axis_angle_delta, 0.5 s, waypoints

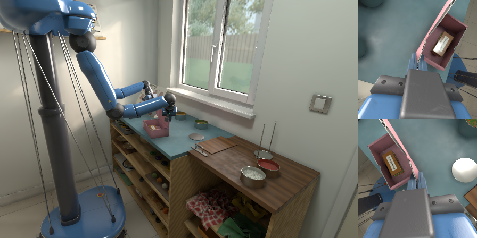R 571 -91 967, 23 58 -78, 93 -36 2, 7. L 567 180 965, 25 -57 -79, -92 -38 -2, 7. Base. Camera 92 -1262 1416, 40 85 -33, 91 -41 5

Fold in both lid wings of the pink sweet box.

right position: -1.3 0.6 -0.2; rotation: 0.02 -0.16 -0.99 13.1; gripper: 0.7
left position: -1.3 -0.6 -0.2; rotation: -0.06 -0.16 0.98 13.1
base: 0.0 0.0 0.0
